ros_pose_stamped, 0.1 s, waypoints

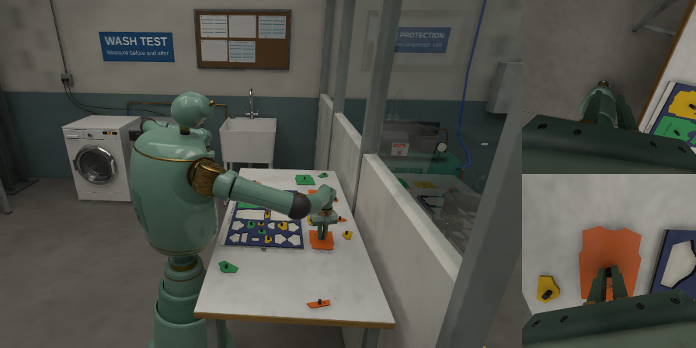R 554 -284 19, 1 0 -100, -95 32 -1, 11. L 291 447 125, 0 1 -100, 82 -57 -1, 26. Base. Camera -300 -1187 827, 47 79 -39, 86 -50 1
right_pose: {position: {x: 0.5539, y: -0.2839, z: 0.0187}, orientation: {x: -0.583, y: 0.812, z: -0.003, w: 0.003}}
right_gripper: {position: 0.0111}
left_pose: {position: {x: 0.2908, y: 0.4467, z: 0.1247}, orientation: {x: -0.885, y: -0.465, z: -0.001, w: 0.005}}
left_gripper: {position: 0.0262}
base: {forward: 0.0000, left: 0.0000, turn_left: 0.000}

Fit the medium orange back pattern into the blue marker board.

right_pose: {position: {x: 0.5513, y: -0.2783, z: 0.0412}, orientation: {x: -0.578, y: 0.816, z: -0.003, w: 0.004}}
right_gripper: {position: 0.0000}
left_pose: {position: {x: 0.2901, y: 0.4471, z: 0.1246}, orientation: {x: -0.885, y: -0.465, z: -0.002, w: 0.005}}
base: {forward: 0.0000, left: -0.0006, turn_left: 0.001}
